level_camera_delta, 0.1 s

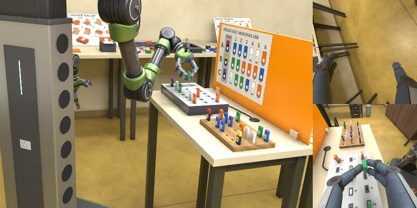R 159 357 1511, 14 61 -78, -97 -7 -23, 5, tips 0 -11 145, 12 10 146, -12 10 146. L -372 563 1813, 27 69 67, -26 72 -64, 126, tips 0 75 145, 12 -74 147, -12 -74 147. Base. Camera 1263, 2 31 95, 100 -5 0

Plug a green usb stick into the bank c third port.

R486519538501499500495t500507497i500494498m500494498 B500500500
